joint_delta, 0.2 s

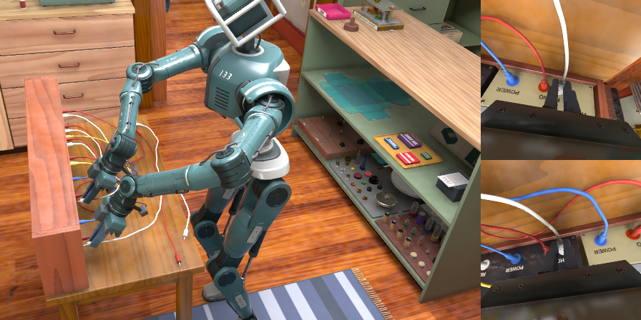R joints 82 -11 -105 61 53 -68 85, 574 119 936, 58 0 -81, 0 100 0, 11. L joints 96 54 -122 97 -125 40 -116, 577 308 931, 57 -1 -82, 1 100 0, 11. Torso joints 455. Base. Camera 618 1392 1979, -32 -75 -58, -94 35 7

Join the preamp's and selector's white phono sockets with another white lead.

R494498498491497505498489 L494496501493496495503489 B500500500
